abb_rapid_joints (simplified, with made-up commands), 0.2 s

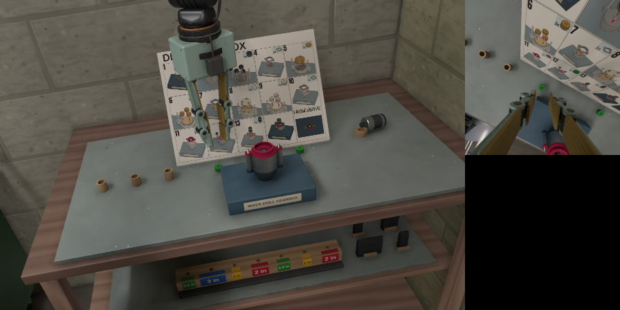R joints 31 46 105 -1 30 -51, 684 -393 130, -1 0 -100, 36 -93 0, 34. Torso joints 164. Camera -162 -364 637, 82 -6 -56, -15 -98 -11
MoveAbsJ [30.8,45.5,105.0,-1.1,29.9,-50.8], v10, fine, tool0;
g_MoveTo 33.7;
Set_torso [164.2];

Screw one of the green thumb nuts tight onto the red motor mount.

MoveAbsJ [30.4,48.2,105.4,-0.7,26.4,-65.1], v200, fine, tool0;
